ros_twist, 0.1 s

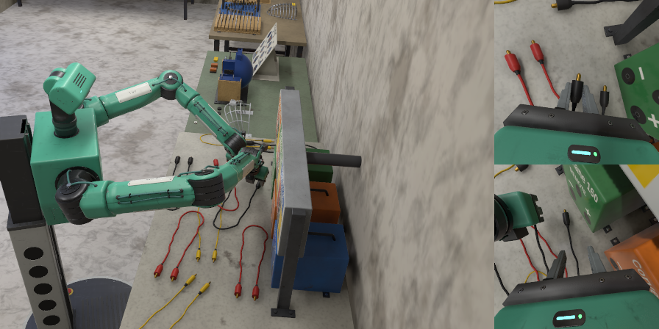R 733 -23 126, 32 40 -86, 78 -63 0, 43. L 737 153 69, 34 37 -86, 75 -66 1, 21. Base. Camera 176 -1454 1287, 28 77 -58, 95 -29 7

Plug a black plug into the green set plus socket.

right_twist: {linear: {x: 0.055, y: 0.139, z: -0.050}, angular: {x: 0.00, y: 0.00, z: 0.00}}
right_gripper: {position: 0.043}
left_twist: {linear: {x: -0.097, y: -0.005, z: 0.181}, angular: {x: 0.00, y: -0.01, z: -0.36}}
left_gripper: {position: 0.000}
cmd_vel: {linear: {x: 0.000, y: 0.000}, angular: {z: 0.00}}
